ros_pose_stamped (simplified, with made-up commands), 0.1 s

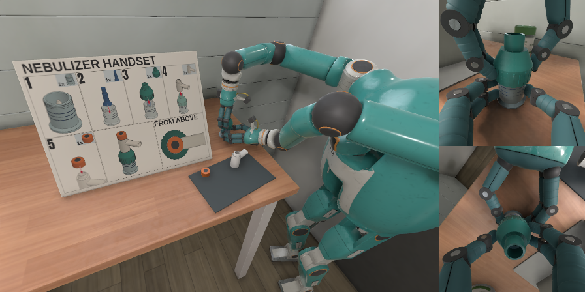R 483 -259 66, 0 0 -100, 39 92 0, 42, tips 0 -28 145, 12 32 146, -12 30 146. L 473 -250 26, 77 -58 -25, -60 -80 0, 35, tips 0 26 144, 12 -26 146, -12 -25 146. Base. Camera 606 421 520, -12 -75 -65, -99 10 7
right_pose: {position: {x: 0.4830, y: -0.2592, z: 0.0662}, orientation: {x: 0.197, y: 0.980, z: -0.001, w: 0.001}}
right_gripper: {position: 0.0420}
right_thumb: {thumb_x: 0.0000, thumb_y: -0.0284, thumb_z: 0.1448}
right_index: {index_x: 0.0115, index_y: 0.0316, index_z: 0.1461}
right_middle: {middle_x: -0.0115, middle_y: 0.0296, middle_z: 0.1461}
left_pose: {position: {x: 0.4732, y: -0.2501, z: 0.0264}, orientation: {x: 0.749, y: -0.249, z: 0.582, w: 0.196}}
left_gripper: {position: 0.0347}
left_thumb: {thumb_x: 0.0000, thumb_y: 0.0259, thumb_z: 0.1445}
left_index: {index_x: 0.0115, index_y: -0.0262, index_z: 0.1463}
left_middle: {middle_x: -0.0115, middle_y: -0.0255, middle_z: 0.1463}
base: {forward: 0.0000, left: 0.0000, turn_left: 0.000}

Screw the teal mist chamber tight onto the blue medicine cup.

right_pose: {position: {x: 0.4816, y: -0.2575, z: 0.0641}, orientation: {x: 0.425, y: 0.905, z: -0.002, w: 0.003}}
right_gripper: {position: 0.0273}
right_thumb: {thumb_x: 0.0000, thumb_y: 0.0035, thumb_z: 0.1313}
right_index: {index_x: 0.0115, index_y: 0.0045, index_z: 0.1382}
right_middle: {middle_x: -0.0115, middle_y: 0.0035, middle_z: 0.1378}
left_pose: {position: {x: 0.4737, y: -0.2510, z: 0.0261}, orientation: {x: 0.749, y: -0.250, z: 0.581, w: 0.196}}
left_gripper: {position: 0.0197}
left_thumb: {thumb_x: 0.0000, thumb_y: -0.0052, thumb_z: 0.1313}
left_index: {index_x: 0.0115, index_y: 0.0018, index_z: 0.1355}
left_middle: {middle_x: -0.0115, middle_y: 0.0000, middle_z: 0.1373}
base: {forward: 0.0000, left: 0.0001, turn_left: 0.000}
